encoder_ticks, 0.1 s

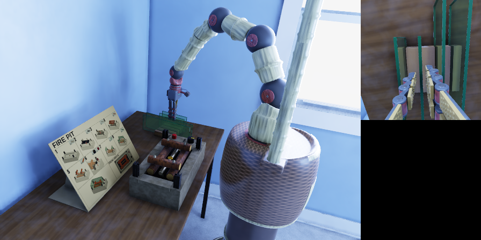R joints 24 33 34 76 1 36 -26, 609 -250 109, 1 0 -100, -3 100 0, 18. Torso joints 284. Base. Camera -61 1087 793, 38 -82 -43, -89 -45 8
2316,2421,2439,2915,2055,2458,1754,18,284,0,0,2048

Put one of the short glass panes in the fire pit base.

2315,2422,2442,2915,2056,2452,1754,18,284,0,0,2048
